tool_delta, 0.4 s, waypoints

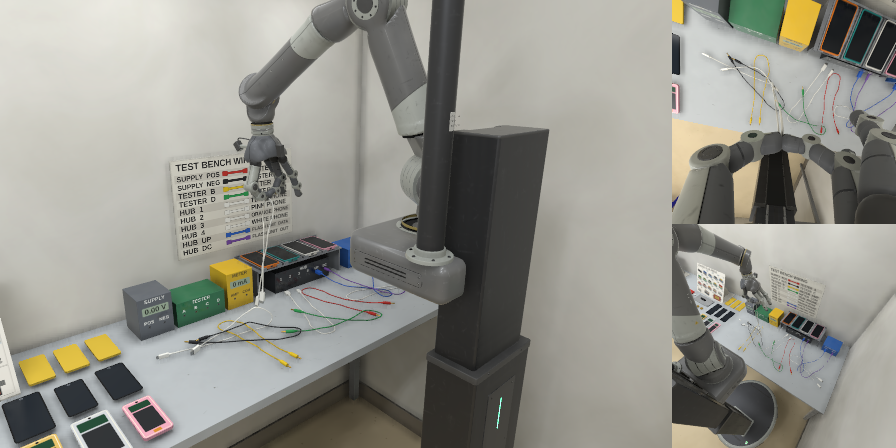R -183 317 1267, 4 100 6, 56 -8 82, 0, tips 0 -13 159, 30 94 176, 0 5 159, -30 95 176. Base. Camera 721, 0 30 96, 100 -1 0

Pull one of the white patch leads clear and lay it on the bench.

R479536494500495551500t500515490i500500500m500480486r500500500 B500500500
